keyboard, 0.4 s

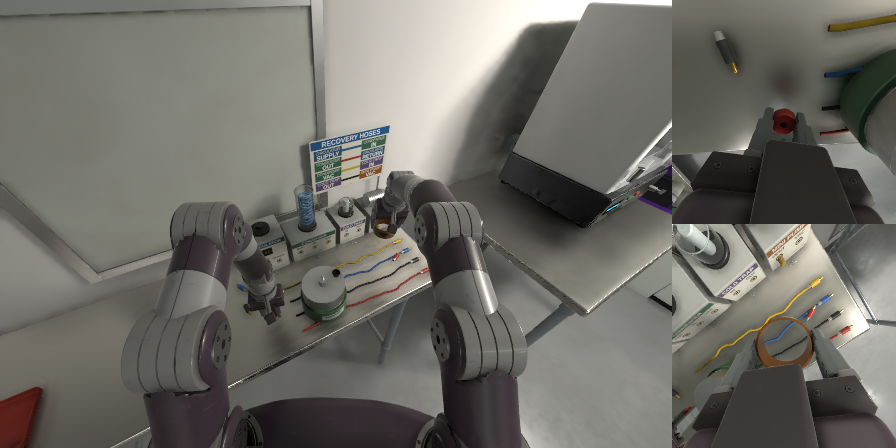R 168 591 629, -1 95 32, 100 0 4, 76. L -200 754 390, 0 100 1, 98 0 20, 31. Base. Camera 817, 0 69 73, 100 0 0

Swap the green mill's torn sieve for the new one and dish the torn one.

R> x10 L> d5 r84 w3 q23 x31
